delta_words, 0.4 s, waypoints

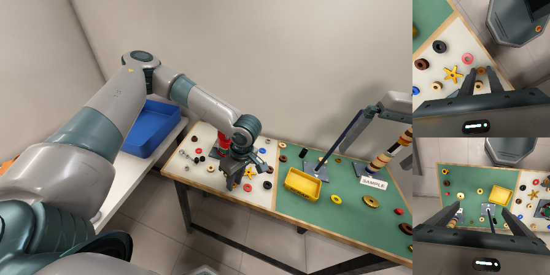R 455 326 284, 0 100 0, -90 0 44, 128. L 102 526 318, 0 100 0, -78 0 -63, 33. Base. Camera 1318, 0 67 74, 100 0 0

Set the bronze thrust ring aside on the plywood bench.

R left 1 tipaway 0 L up 50 away 20 cw 11 open 1 B500499500
